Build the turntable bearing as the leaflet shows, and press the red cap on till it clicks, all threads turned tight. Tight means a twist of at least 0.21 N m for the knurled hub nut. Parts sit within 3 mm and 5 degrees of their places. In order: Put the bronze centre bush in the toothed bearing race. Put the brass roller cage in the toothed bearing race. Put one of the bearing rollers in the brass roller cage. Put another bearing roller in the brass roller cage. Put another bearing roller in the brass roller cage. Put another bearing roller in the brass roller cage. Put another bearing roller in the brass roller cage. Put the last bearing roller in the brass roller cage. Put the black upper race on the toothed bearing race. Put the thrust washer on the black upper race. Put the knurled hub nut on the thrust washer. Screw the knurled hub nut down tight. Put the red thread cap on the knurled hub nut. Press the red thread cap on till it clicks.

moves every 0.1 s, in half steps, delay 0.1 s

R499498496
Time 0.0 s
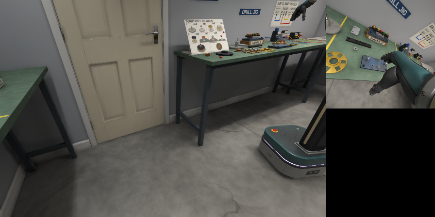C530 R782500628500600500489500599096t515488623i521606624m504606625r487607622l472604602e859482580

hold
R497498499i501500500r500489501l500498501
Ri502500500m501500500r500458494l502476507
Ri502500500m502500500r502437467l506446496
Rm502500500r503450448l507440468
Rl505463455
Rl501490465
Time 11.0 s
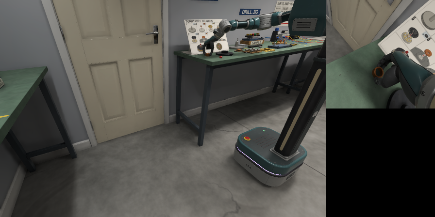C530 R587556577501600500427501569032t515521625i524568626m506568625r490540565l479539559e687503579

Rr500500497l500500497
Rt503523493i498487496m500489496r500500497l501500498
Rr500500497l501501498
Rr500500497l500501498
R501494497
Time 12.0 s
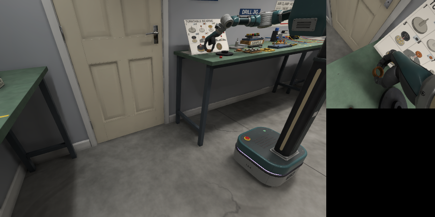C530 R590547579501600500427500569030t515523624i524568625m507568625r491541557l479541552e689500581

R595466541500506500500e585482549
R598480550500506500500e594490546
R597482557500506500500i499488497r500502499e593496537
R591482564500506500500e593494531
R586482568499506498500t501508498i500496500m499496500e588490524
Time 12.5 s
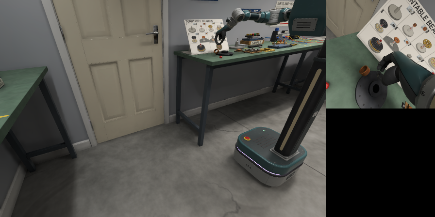C530 R614539591500600500431500573000t517543619i523557623m506558621r490542556l478541551e710496593

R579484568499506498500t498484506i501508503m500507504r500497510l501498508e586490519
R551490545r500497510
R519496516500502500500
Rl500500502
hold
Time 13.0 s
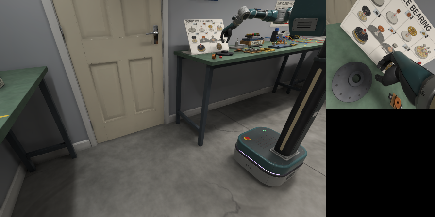C530 R627537603500600500434500575020t515529625i524564625m506564625r490540566l479539559e727494596

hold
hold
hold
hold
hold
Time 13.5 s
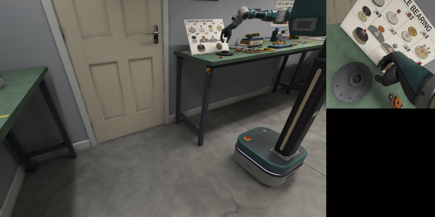C530 R627537603500600500434500575021t515529625i524564625m506564625r490540566l479539559e726494596

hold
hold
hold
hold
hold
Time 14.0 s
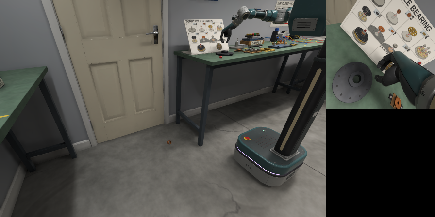C530 R627537603500600500434500575021t515529625i524564625m506564625r490540566l479539559e726494596

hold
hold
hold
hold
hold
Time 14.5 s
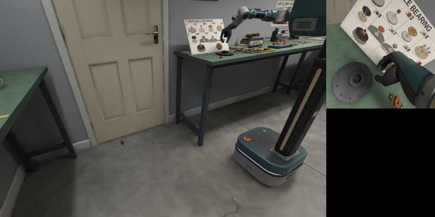C530 R627537603500600500434500575021t515529625i524564625m506564625r490540566l479539559e726494596

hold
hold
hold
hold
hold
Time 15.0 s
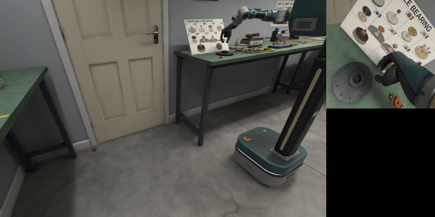C530 R627537603500600500434500575021t515529625i524564625m506564625r490540566l479539559e726494596

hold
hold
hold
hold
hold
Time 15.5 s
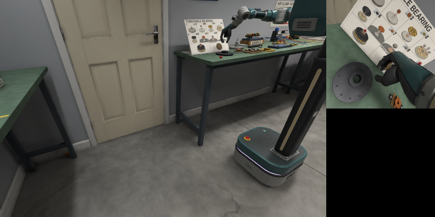C530 R627537603500600500434500575021t515529625i524564625m506564625r490540566l479539559e726494596

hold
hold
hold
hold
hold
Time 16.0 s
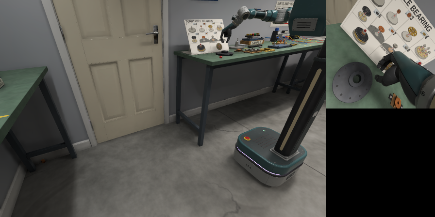C530 R627537603500600500434500575021t515529625i524564625m506564625r490540566l479539559e726494596

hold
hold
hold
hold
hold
